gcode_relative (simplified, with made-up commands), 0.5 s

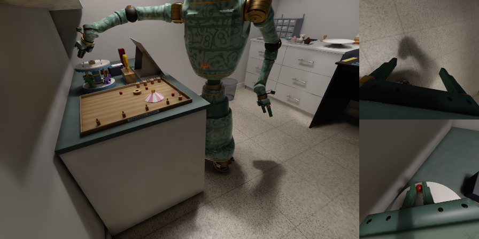R 517 -749 1022, 18 -72 -67, -97 -25 1, 16. L -123 392 543, 8 46 -89, 84 45 31, 110. Base. Camera 1104 468 1233, -67 -49 -55, -56 83 -6

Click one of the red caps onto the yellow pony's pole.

T1 G91 G1 X0.2 Y1.3 Z-24.5 A-1.3 B-0.5 C0.5 S0.3
